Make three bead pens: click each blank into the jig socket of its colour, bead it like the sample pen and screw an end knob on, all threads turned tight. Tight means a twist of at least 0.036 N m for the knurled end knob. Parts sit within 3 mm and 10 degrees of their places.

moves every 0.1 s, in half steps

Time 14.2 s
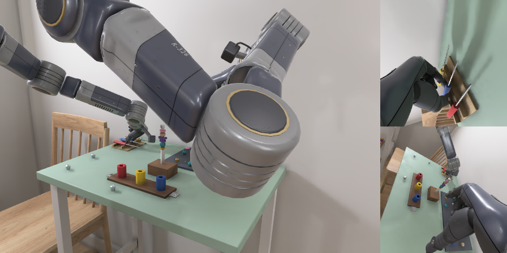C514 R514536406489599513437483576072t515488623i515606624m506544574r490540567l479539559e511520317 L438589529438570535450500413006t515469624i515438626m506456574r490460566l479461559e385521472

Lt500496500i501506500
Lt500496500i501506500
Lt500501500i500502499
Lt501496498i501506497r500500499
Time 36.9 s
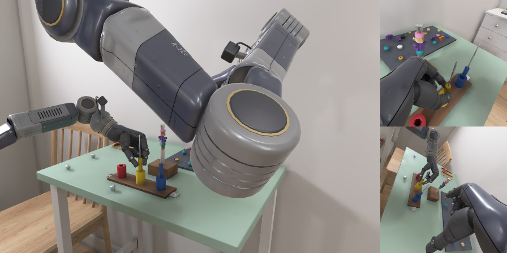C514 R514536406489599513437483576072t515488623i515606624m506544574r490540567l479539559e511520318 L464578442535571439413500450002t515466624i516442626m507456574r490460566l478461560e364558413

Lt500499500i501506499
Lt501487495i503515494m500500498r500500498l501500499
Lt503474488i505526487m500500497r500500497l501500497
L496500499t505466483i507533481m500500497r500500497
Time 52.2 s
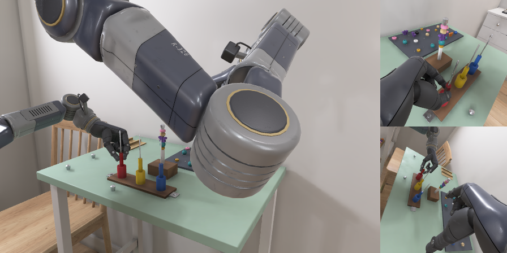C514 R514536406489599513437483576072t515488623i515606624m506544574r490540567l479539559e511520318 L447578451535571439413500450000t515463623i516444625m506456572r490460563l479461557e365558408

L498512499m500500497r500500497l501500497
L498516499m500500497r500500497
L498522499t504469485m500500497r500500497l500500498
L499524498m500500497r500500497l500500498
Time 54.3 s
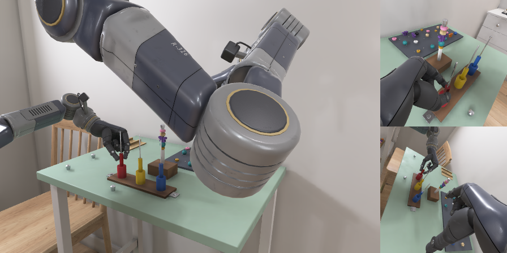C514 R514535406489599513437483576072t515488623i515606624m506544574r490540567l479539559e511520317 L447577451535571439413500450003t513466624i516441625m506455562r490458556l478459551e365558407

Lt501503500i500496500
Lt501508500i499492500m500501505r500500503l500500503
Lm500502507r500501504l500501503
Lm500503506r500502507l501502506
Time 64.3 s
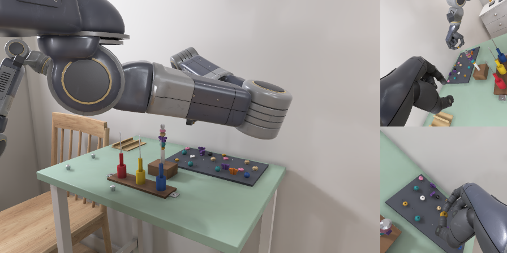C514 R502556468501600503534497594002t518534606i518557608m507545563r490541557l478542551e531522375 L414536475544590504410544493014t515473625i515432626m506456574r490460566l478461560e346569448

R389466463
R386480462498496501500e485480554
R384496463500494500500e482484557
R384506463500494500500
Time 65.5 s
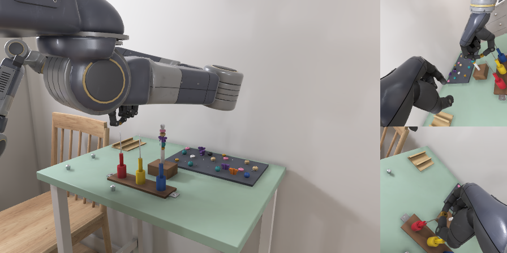C514 R448553451501600502526498596002t518534606i518557608m507545563r490542556l478542551e516517406 L414536476544590504410544493014t515473625i515432626m506456574r490460566l478461560e346569448

hold
hold
R501514498
R504530499
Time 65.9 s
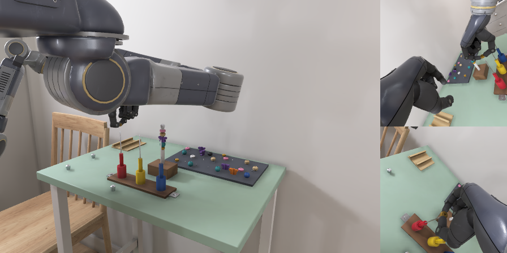C514 R448555451501600502526498597002t518534606i518557608m507545563r490542556l478542551e516517406 L414536476544590504410544493014t515473625i515432626m506456574r490460566l478461560e346569448

R503532497
R501526498
R499532498
R499540498e506518490
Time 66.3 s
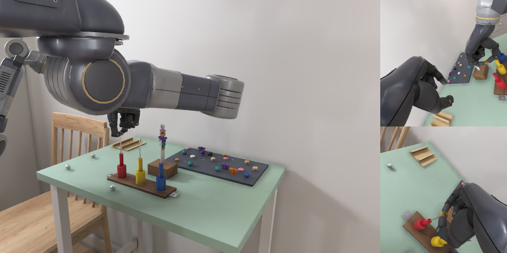C514 R448563451501600502526498597002t518534606i518557608m507545563r490542556l478542551e516522404 L414536476544590504410544493014t515473625i515432626m506456574r490460566l478461560e346569448

R499548496e504518491
R499552498e500522492
R499550498e502522491
R501544498
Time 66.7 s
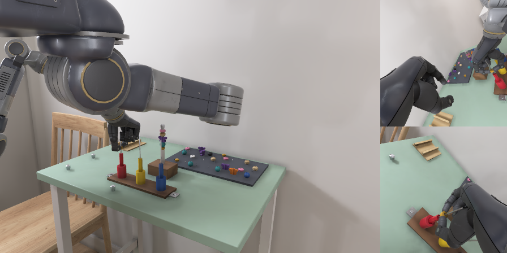C514 R448574451501600502526498597002t518534606i518557608m507545563r490542556l478542551e517526403 L414536476544590504410544493014t515473625i515432626m506456574r490460566l478461560e346569448

R501526498
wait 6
R501498498
hold
hold
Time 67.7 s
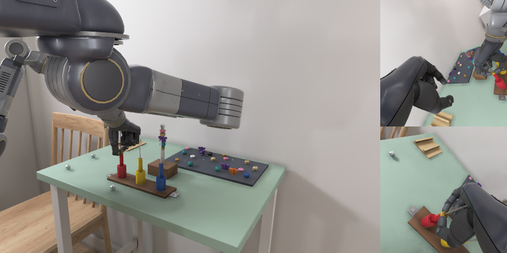C514 R448576451501600502526498597002t518534606i518557608m507545563r490542556l478542551e517528402 L414536476544590504410544493014t515473625i515432626m506456574r490460566l478461560e346569448

hold
Rt500502499i501497498
Rt500501500i500499500
Rt500498500i500501500
Rt500497500i500503500
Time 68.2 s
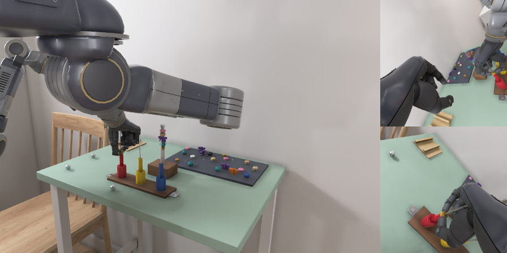C514 R448576450501600502526498597004t518533607i518558608m507545563r490542556l478542551e517528402 L414536475544590504410544493014t515473625i515432626m506456574r490460566l478461560e346569448

Rt500496499i500504499
Rt500493500i499509499m500499503r500499502l500499501
Rm500499506r501497503l500500503
Rt499497500i499505500m500500506r500499506l500499504
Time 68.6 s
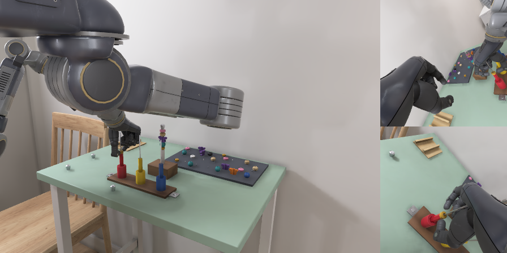C514 R448576451501600502526498597014t518526606i518567607m507544566r490540558l478541553e517528402 L414536476544590504410544493014t515473625i515432626m506456574r490460566l478461560e346569448

Rm500500506r500500504
Rm500500505r500500503l501497504
R499484498m500500504r500500502l501498503
R499458498r500500502l501499503
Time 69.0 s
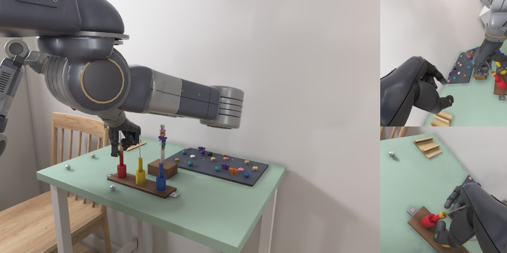C514 R448574451500600502526498597016t517525606i517568607m507544573r490540563l478539558e517527402 L414536476544590504410544493014t515473625i515432626m506456574r490460566l478461560e346569448

R499434498r500500502
R499422496r500500502e503464512
R506420500r500500502e508458506
R520422505500498500500e514462492
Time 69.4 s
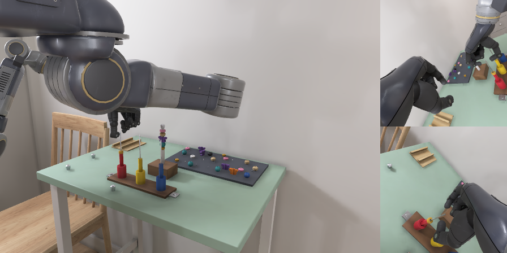C514 R449559451500600502526497597016t517525606i517568607m507544574r490540565l479539559e517520404 L414536476544590504410544493014t515473625i515432626m506456574r490460566l478461560e346569448

R543432515500494500500e531470467
R572448528500490500500e544482441
R595464537500488500500
R604476541500486500500
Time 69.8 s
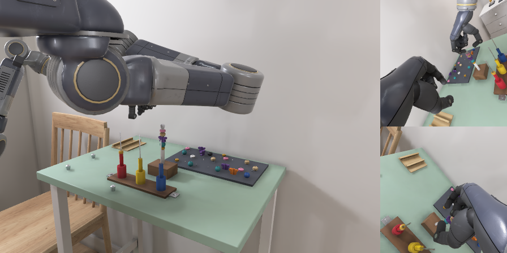C514 R463547457500600502520498598016t517525606i517568607m507544574r490540566l479539559e525516393 L414536476544590504410544493014t515473625i515432626m506456574r490460566l478461560e346569448

R605494542500484500500
R605514542500486500500e521526439
R595538537502486499500e514532444
R579566531502484499500e505548455
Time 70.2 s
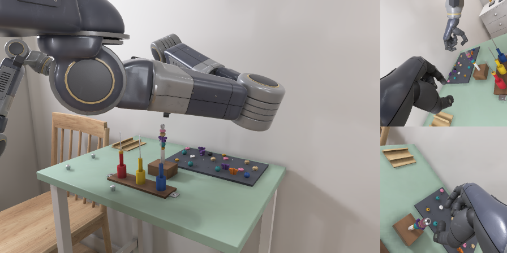C514 R485550466500600502509498600016t517525606i517568607m507544574r490540566l479539559e530521379 L414536475544590504410544493014t515473625i515432626m506456574r490460566l478461560e346569448

R564588524502484499500e496556464
R551600520502484499500e492556471
R540606516502484499500e488554478
R533606514499486498500e485552483
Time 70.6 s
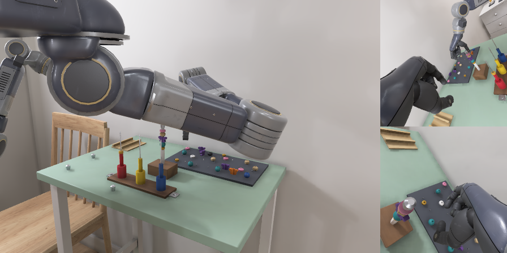C514 R497571471499600502496498600016t517525606i517568607m507544574r490540566l479539559e529533372 L414536475544590504410544492014t515473625i515432626m506456574r490460566l478461560e346569448

R527596509499488498500e485544490
R520578507502490499500e488534493
R514548505502494499500
R504520501
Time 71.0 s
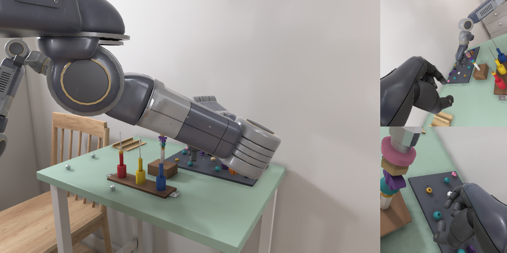C514 R502588473499600502489498599016t517525606i517568607m507544574r490540566l479539559e526540371 L414536475544590504410544492014t515473625i515432626m506456574r490460566l478461560e346569448

hold
hold
R499498498
R500506500
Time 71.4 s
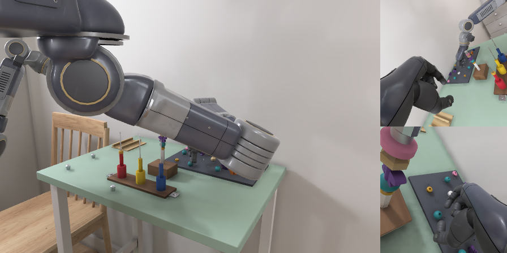C514 R502588473500600502489498599016t517525606i517568607m507544574r490540566l479539559e526541371 L414536475544590504410544493014t515473625i515432626m506456574r490460566l478461560e346569448

R499518504
R495526505
R497526503
R498518499
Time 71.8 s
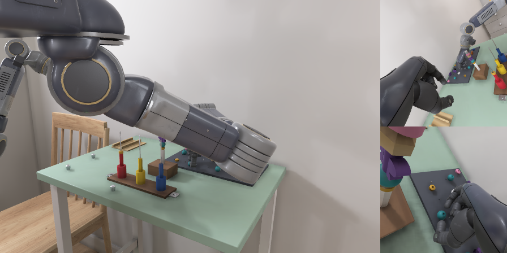C514 R502593474500600502489498599016t517525606i517568607m507544574r490540566l479539559e525543372 L414536475544590504410544493014t515473625i515432626m506456574r490460566l478461560e346569448

R499508498
hold
hold
hold
Rt501505500i501495500
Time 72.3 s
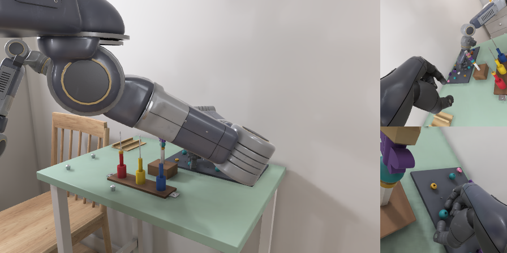C514 R502594474500600502489498599015t517525606i517568607m507544574r490540566l479539559e524544371 L414536475544590504410544493014t515473625i515432626m506456574r490460566l478461560e346569448

hold
Ri500495500
Ri500495500
Rt500501500i500495500
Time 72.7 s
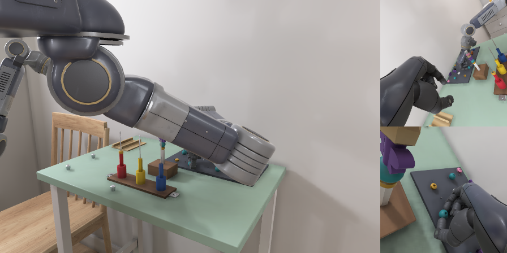C514 R502594474500600502489498599007t518530606i518561608m507544574r490540566l479539559e524544371 L414536475544590504410544493014t515473625i515432626m506456574r490460566l478461560e346569448

Rt500502500i501495500
Rt500501500i500499500
Rt500501499i500499499r500500499
Rt500503498i500496497m500500497r500500497l500501498
